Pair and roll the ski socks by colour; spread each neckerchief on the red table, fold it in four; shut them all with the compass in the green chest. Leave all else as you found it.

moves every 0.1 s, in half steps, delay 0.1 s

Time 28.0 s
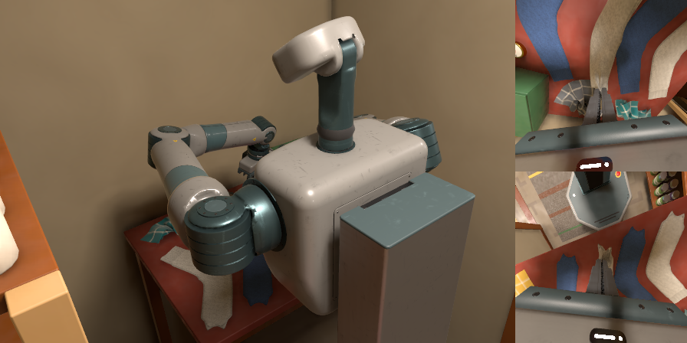C530 R511711512500600500400500493002e571655570 L479710573479597515443500418005e436625503

R439492462e418500490 L439492462
R434494457e410488491 L433492459
R428494454e402472489 L428492454
R425494451e399472484 L422494452
R419494450 L419496448
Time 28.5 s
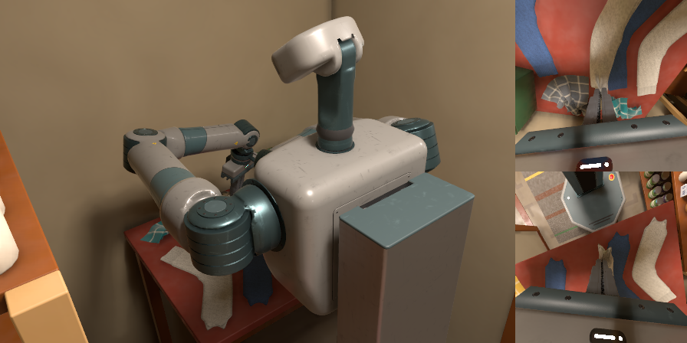C530 R497710504500600500400500493002e552652569 L465709565479597515443500418005e423623496

R415496447 L415496447
R412496444 L412496444
R416496445 L413496446
R439498460 L437498460
R466498476
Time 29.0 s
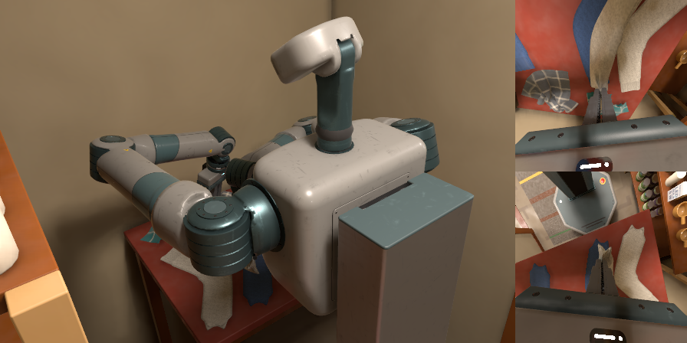C530 R482709495501600500400501493002e531651562 L449709555479597515443500418005e407621485

hold
hold
hold
hold
hold
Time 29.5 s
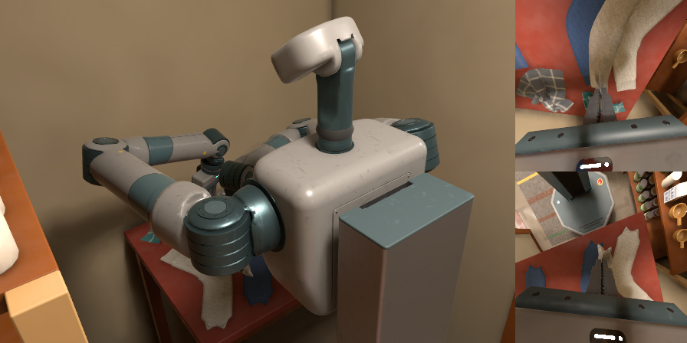C530 R477709492500600500400500493002e526651559 L445709553479597514443500418005e404621483

hold
hold
hold
hold
hold
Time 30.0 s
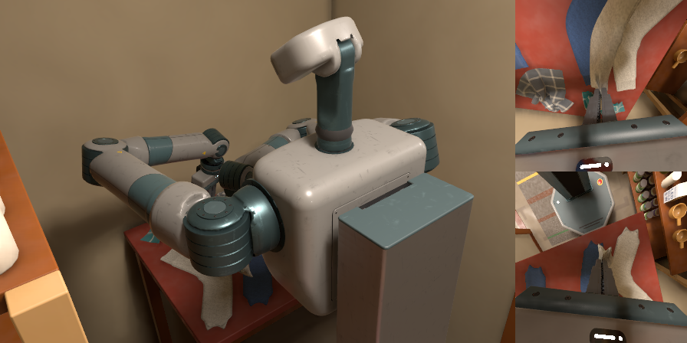C530 R477709492500600500400500493002e527651559 L445709553479597514443500418005e404621482

hold
R497514495 L495512495
R491528492 L490528490
R486540489 L485540486
R481542486 L481542486
R475540482 L477540483
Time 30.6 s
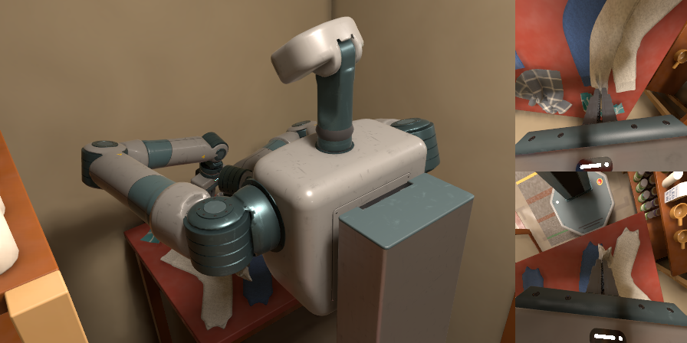C530 R476713491500600500400500493002e526653558 L443712552478597514443500418005e403623482

R474538480 L472538480
R468534477 L469534475
R465532474 L467534472
R463534474 L465534472
R463534474 L463534474
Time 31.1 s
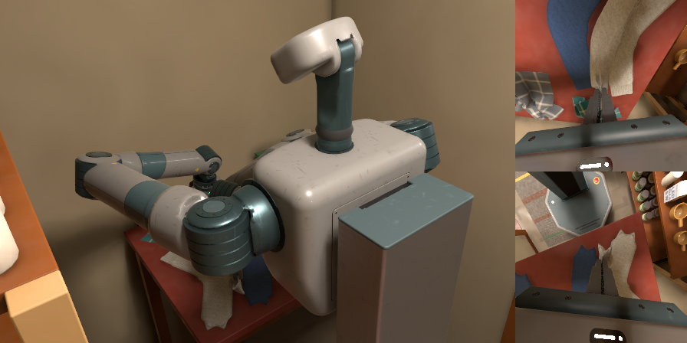C530 R470721487501600500400501493002e522658553 L437720548479597515443500418005e399627477

R463536474 L463536474
R463538474 L463538474
R465542472 L465542474
R467544474 L465542474
R468542477 L468542477
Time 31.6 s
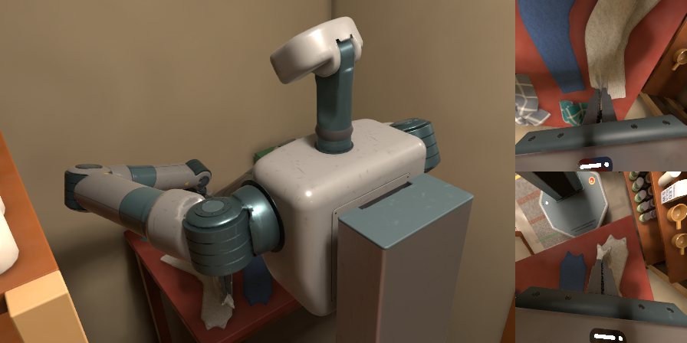C530 R463728482501600500400501493002e516662547 L430728543479597514444500417005e394632471

R474540480 L472540480
R479536483 L479536483
R484532488 L484532488
R488530491 L488530489
R490528492 L490528492
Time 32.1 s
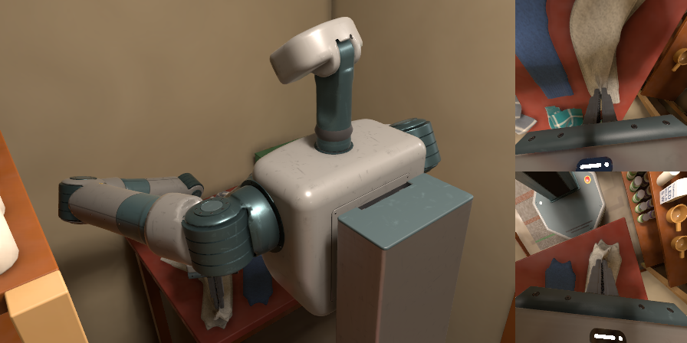C530 R456738478501600500400501493002e512667541 L424737539479597514444500417005e392636467

R491526494 L493526494
R495522495 L495522497
R498514498 L498514498
hold
hold
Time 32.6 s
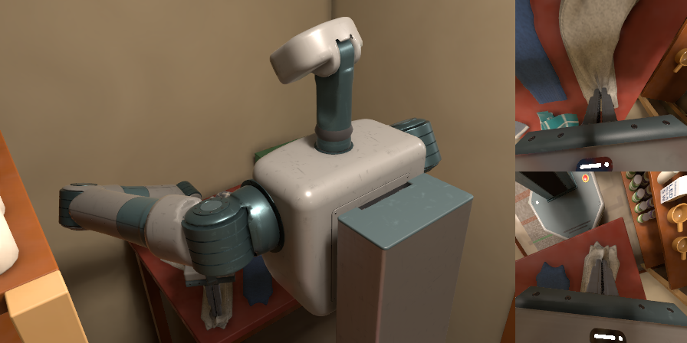C530 R454743477501600500400501493002e511669539 L421742538479597514444500417005e392639466

hold
hold
hold
L504498501
R504500501 L506498501
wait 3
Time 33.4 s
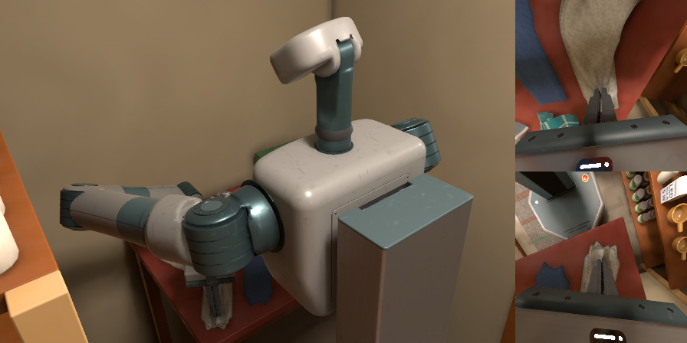C530 R454743477500600500400500493002e512669539 L422743538479597515444500417005e392640466

hold
R501500496
R499500494500500500505 L502500498500500500510
R500500492 L502500498500500500503
R499500494500500500513 L502500498500500500508
hold
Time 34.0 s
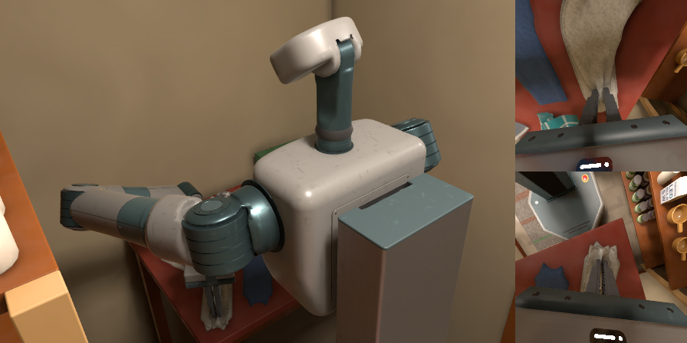C530 R454744476500600500400500493017e511670538 L422743538479597514443500417015e392640466

R500498498500500500514 L502498500500500500519
R500498500
hold
hold
R502498500500500502513 L502498498502500500513
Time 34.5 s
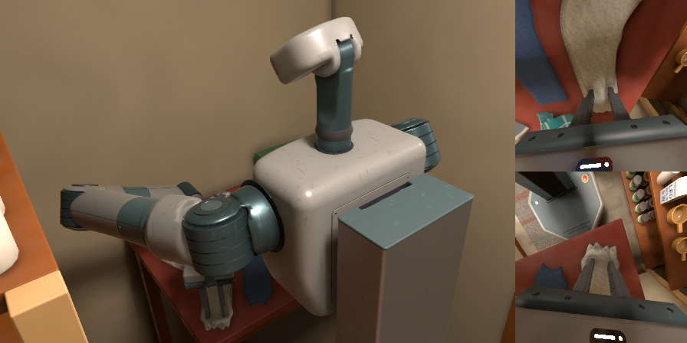C530 R454744476501600500400501493032e511670538 L422743538479597514443500417034e392640466

hold
R502500498502500500505 L502498498500500500505
hold
R500498498500500500500
R502492500 L504490499
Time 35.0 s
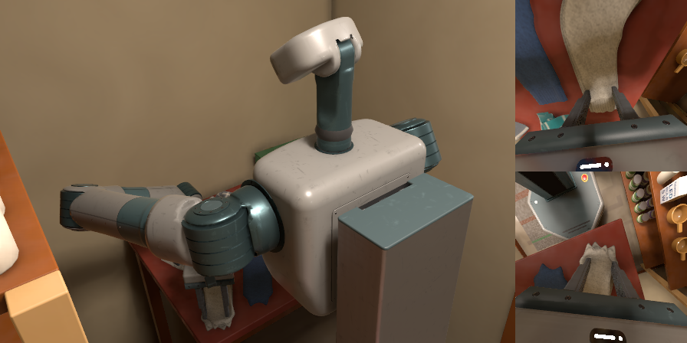C530 R454744476500600500400500493050e510670538 L422743538479597515443500418052e392640466

R502486500 L506480499
R502474498 L508462500
R503464497 L510448500
R503450497 L515432499
R503442497 L518418500
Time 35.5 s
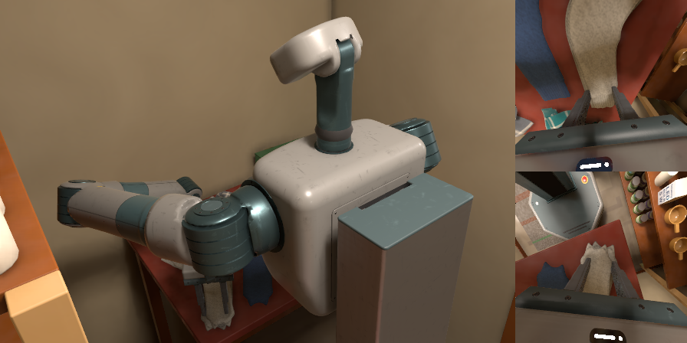C530 R454740476500600500400500493050e510668539 L423737538479597515444500417052e391637466

R505436497e490474508 L520408500
R505436497e490476506 L520408500
R504452499 L515432499
hold
L504486499
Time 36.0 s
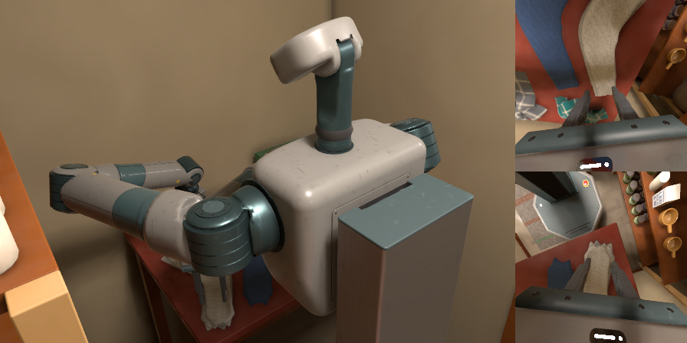C530 R454729475500600500400500493050e508663540 L426722538479597515443500418052e390627466

hold
hold
R502500498500508500500 L500496502500494500500
R503500497502518500500 L497492503500486500500
R503502495502526502500 L495488505498480498500
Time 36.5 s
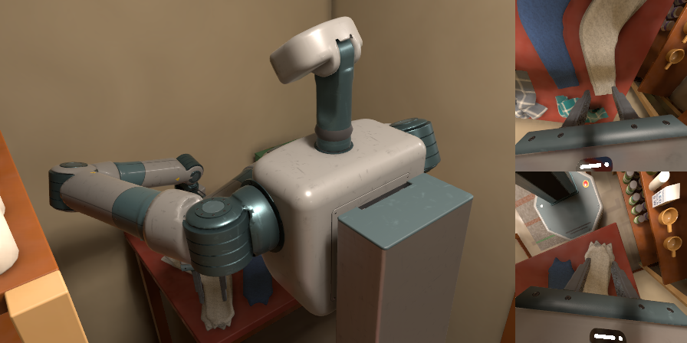C530 R454728475500600500400500494050e508663540 L426720538479597514444500417052e390626466

R503502495500530502500 L492486507498478498500
R506504493500534502500 L490484508499476496500
R505504495500538502500 L490484508499476496500
R506504493502542502500 L490482508499474496500
R504504493502544502500 L490482508497472497500
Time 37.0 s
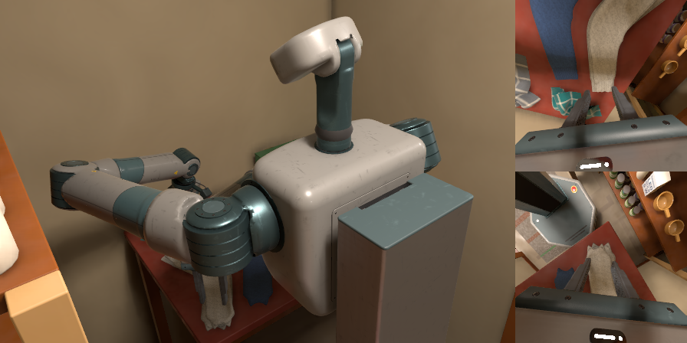C530 R454729474499600500402499519050e509666539 L424717540480597510459501409052e390626467

R506504493500544500500 L488482510497470497500
R504504493500546502497 L488482510499470496500
R506504493500548502500 L485480511499468496500
R506504491502550502500e504518491 L486480509499468496500
R504504493502550500500e502512492 L485478511499466496500
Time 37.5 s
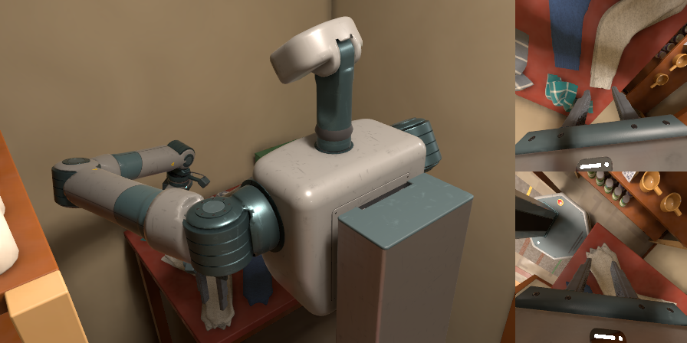C530 R455730473498600500413498549047e510671537 L421714542481598504480500402052e391625469

R504504493502550500500e497502495 L487478512499466494500
R504506493502550500500e499504496 L485478511501466494500
R506506491502548502500e496496499 L485478511501466494500
R506506491502548502500e494492501 L485478511501464494500
R506504493502548502500e494494499 L485478511501464494500
